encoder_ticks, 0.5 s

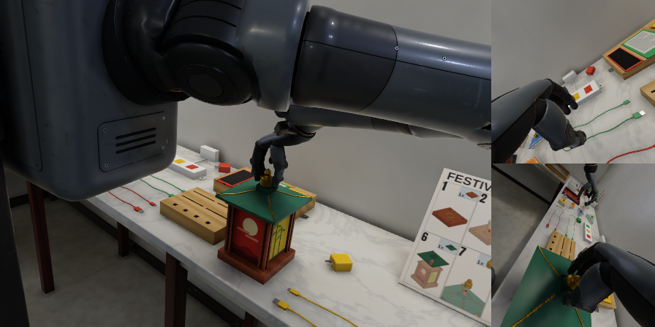R joints 47 79 -64 134 75 -41 -1, 450 -114 221, 0 -1 -100, 38 92 -1, 33, tips 17 22 123, 26 72 125, 6 72 124, -13 40 66. L joints 32 97 -60 119 47 -34 60, 539 381 208, -1 0 -100, -100 0 1, 42, tips 16 -17 124, 26 -76 124, 6 -76 124, -13 -40 67. Torso joints 771. Base. Camera -208 -432 537, 81 47 -36, 53 -84 10
2586,2949,1314,3575,2897,1576,2033,33,17,22,123,26,72,125,6,72,124,-13,40,66,2410,3153,1362,3403,2578,1664,2729,42,16,-17,124,26,-76,124,6,-76,124,-13,-40,67,771,0,0,2048

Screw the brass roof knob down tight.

2685,2784,1361,3336,3344,1240,1259,33,17,22,123,26,72,125,6,72,124,-13,40,66,2410,3154,1362,3403,2578,1664,2729,42,16,-17,124,26,-76,124,6,-77,124,-13,-40,67,771,0,0,2048
